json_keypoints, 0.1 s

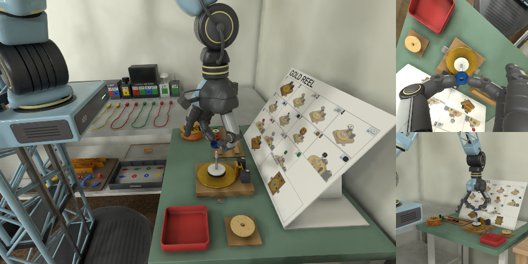R 541 -176 129, 1 0 -100, -44 90 -1, 22, tips 0 -24 158, 30 103 173, 0 21 161, -30 103 173. Camera 444 -643 420, 9 88 -47, 99 -12 -4
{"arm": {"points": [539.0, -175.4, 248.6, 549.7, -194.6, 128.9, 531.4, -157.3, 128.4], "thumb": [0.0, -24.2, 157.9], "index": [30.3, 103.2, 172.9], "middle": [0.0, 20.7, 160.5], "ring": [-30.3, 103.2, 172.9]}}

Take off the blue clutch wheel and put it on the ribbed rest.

{"arm": {"points": [544.9, -159.1, 243.5, 552.9, -170.3, 123.6, 538.4, -147.6, 123.5], "thumb": [0.0, -19.9, 155.7], "index": [30.3, 101.8, 173.6], "middle": [0.0, 13.3, 157.8], "ring": [-30.3, 100.9, 173.4]}}
